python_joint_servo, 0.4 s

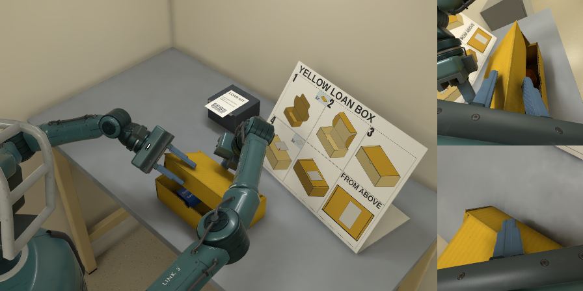R joints 101 2 -105 35 -46 74 -3, 622 31 67, 1 50 -86, 53 -73 -42, 0. L joints 68 47 -57 110 100 -46 -60, 488 34 136, 28 -87 -40, -80 2 -60, 39. Torso joints 252. Base. Camera -74 -626 1006, 53 52 -67, 70 -71 0
right.servo_j([1.757, 0.028, -1.839, 0.617, -0.798, 1.292, -0.058])
right.gripper.move(0.000)
left.servo_j([1.191, 0.814, -0.987, 1.926, 1.745, -0.811, -1.044])
left.gripper.move(0.039)
torso.move(0.252)
base.move(0.000, 0.000, 0.000)

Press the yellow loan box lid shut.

right.servo_j([1.756, 0.025, -1.838, 0.614, -0.796, 1.298, -0.060])
left.servo_j([1.147, 0.833, -0.999, 1.954, 1.717, -0.780, -1.049])
left.gripper.move(0.038)
